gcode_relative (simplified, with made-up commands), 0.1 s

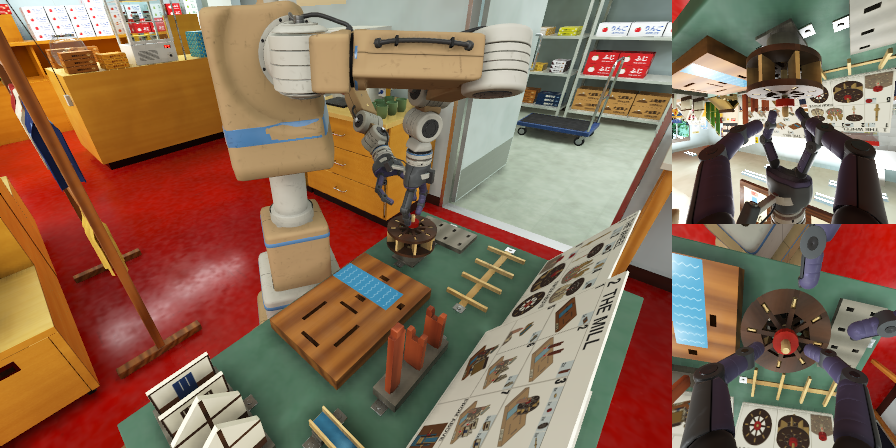R 297 -184 140, 0 0 -100, 78 62 0, 46, tips 0 -31 146, 0 31 147. L 296 -110 152, -1 -91 -42, 100 -1 -1, 50, tips 0 34 146, 0 -33 147. Base. Camera -70 -834 597, 20 81 -55, 96 -27 -4

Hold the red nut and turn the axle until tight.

T1 G91 G1 X-0.2 Y-0.1 Z-0.5 A-0.1 B0.1 C-5.5 S37.8
T1 M100 (thumb) 0.0 4.9 0.0
T1 M100 (index) 0.0 -5.8 0.0
